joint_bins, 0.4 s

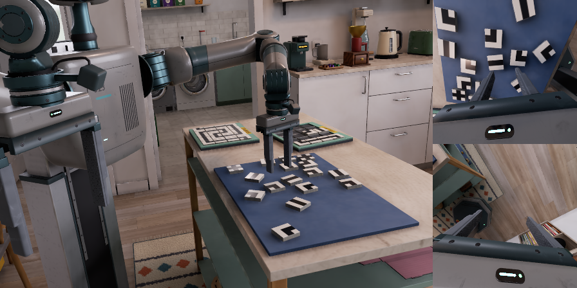R joints -7 114 17 123 -65 85 -143, 397 -451 259, 0 0 -100, 0 -100 0, 128. L joints 101 57 -111 128 -92 78 40, 458 287 64, 0 1 -100, -50 -86 -1, 60. Torso joints 658. Base. Camera 817 -776 509, -45 84 -31, 89 45 -7

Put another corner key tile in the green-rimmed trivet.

128 128 128 128 128 128 128 255 120 111 128 127 121 122 118 119 129 128 128 128
